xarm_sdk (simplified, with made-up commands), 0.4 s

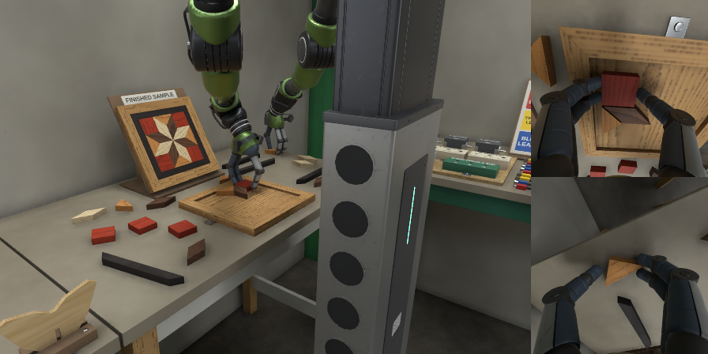R 526 -540 22, 0 0 -100, -95 30 0, 47, tips 0 -33 145, 12 32 147, -12 31 147. L 347 -155 34, 0 1 -100, -100 2 0, 46, tips 0 32 146, 12 -31 146, -12 -31 147. Base. Camera -352 642 426, 58 -74 -34, -79 -61 -1
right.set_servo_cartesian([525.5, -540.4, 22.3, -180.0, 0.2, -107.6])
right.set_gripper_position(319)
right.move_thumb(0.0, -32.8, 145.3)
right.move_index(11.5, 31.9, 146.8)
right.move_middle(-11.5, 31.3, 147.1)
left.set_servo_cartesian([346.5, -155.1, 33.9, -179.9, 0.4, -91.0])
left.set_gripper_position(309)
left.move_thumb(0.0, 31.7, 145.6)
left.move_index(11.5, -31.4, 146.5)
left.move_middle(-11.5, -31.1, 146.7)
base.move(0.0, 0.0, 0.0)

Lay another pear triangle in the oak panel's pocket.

right.set_servo_cartesian([525.3, -540.7, 20.3, -180.0, 0.2, -107.6])
right.set_gripper_position(203)
right.move_thumb(0.0, -20.8, 145.3)
right.move_index(11.5, 20.0, 146.8)
right.move_middle(-11.5, 19.3, 147.1)
left.set_servo_cartesian([346.1, -155.7, 33.2, -179.9, 0.4, -91.0])
left.set_gripper_position(211)
left.move_thumb(0.0, 30.7, 145.6)
left.move_index(11.5, -30.4, 146.5)
left.move_middle(-11.5, -30.1, 146.7)
base.move(-0.2, -0.1, 0.0)
